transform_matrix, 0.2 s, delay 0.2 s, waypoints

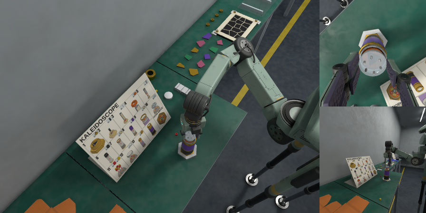R 528 230 180, 0 0 -100, 63 77 0, 46. Base. Camera 357 626 1088, 34 -40 -85, -80 -61 -3
matrix: -0.773 0.635 -0.003 0.528 0.635 0.773 -0.003 0.230 0.001 -0.004 -1.000 0.180; gripper: 0.046
base: 0.000 0.000 0.000

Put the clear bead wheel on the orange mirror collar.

matrix: -0.772 0.635 -0.002 0.529 0.635 0.772 -0.001 0.229 0.001 -0.002 -1.000 0.172; gripper: 0.041
base: -0.001 0.000 0.000
